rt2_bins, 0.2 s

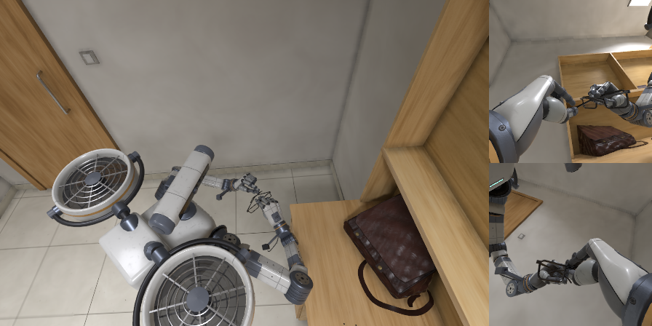R 334 -82 172, 27 93 -25, 7 25 97, 0, tips 15 42 123, 23 49 125, 5 48 125, -10 43 56, -22 42 51. L 377 -32 158, 15 -99 -1, -16 -2 -99, 0, tips 15 -37 125, 17 -55 126, 6 -44 69, -10 -41 61, -21 -40 55. Camera -115 -557 1226, 41 49 -77, 69 -72 -9

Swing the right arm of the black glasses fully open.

0 128 128 128 122 129 128 255 128 128 128 128 128 128 128 128 128 128 128 128 128 128 128 127 133 128 128 128 128 243 128 130 128 127 125 128 128 128 129 128 128 129 128 128 129
